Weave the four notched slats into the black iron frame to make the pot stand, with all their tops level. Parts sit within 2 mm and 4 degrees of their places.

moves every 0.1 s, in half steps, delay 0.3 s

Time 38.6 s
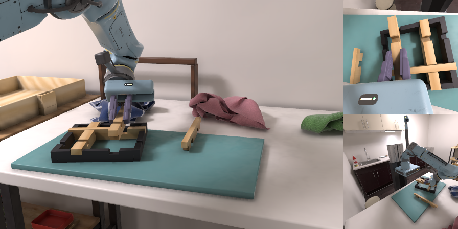C517 R471560429498562421400500502016e458491398

R500506497
R499510499
R500510500
R500510500
R500510500
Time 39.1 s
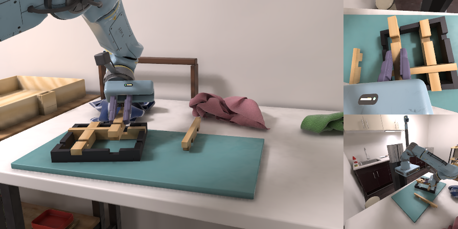C517 R470561429498562421400500502016e458492398

R500510500
R500510500
R500510500
R500510500
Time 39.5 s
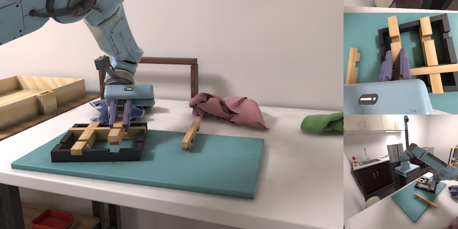C517 R470563429498562421400500502016e459493398

R500508500
R500508500
R500510500
R500510500
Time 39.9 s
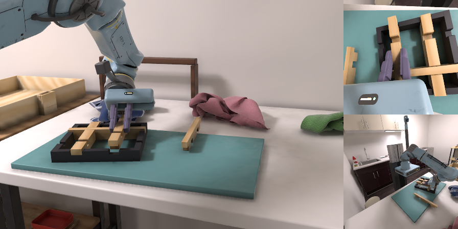C517 R470565429498562421400500502016e459495398

R500510500
R500510500
R500508500
R500506500
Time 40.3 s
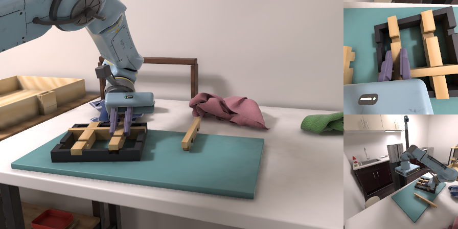C517 R470567429498562421400500502016e460497399

R500504500
hold
hold
R500502500500500500510
